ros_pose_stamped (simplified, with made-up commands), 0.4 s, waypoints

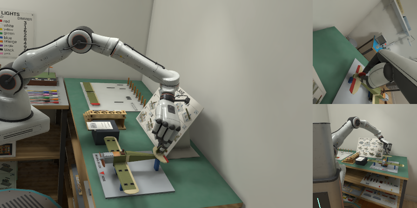R 383 -619 119, -27 7 -96, -54 -84 9, 0, tips 22 56 176, 24 75 178, 9 64 89, -15 61 79, -31 59 72. Base. Camera -599 -1291 793, 74 56 -38, 64 -75 16
pose: {position: {x: 0.3828, y: -0.6188, z: 0.1187}, orientation: {x: 0.949, y: -0.283, z: -0.140, w: 0.006}}
gripper: {position: 0.0000}
thumb: {thumb_x: 0.0215, thumb_y: 0.0562, thumb_z: 0.1761}
index: {index_x: 0.0235, index_y: 0.0753, index_z: 0.1784}
middle: {middle_x: 0.0089, middle_y: 0.0636, middle_z: 0.0891}
ring: {ring_x: -0.0148, ring_y: 0.0611, ring_z: 0.0794}
little: {little_x: -0.0312, little_y: 0.0593, little_z: 0.0719}
base: {forward: 0.0000, left: 0.0000, turn_left: 0.000}

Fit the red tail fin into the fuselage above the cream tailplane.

pose: {position: {x: 0.3830, y: -0.6186, z: 0.1143}, orientation: {x: 0.949, y: -0.283, z: -0.140, w: 0.006}}
thumb: {thumb_x: 0.0244, thumb_y: 0.0743, thumb_z: 0.1694}
index: {index_x: 0.0272, index_y: 0.0567, index_z: 0.1712}
middle: {middle_x: 0.0088, middle_y: 0.0636, middle_z: 0.0889}
ring: {ring_x: -0.0151, ring_y: 0.0615, ring_z: 0.0790}
little: {little_x: -0.0304, little_y: 0.0589, little_z: 0.0723}
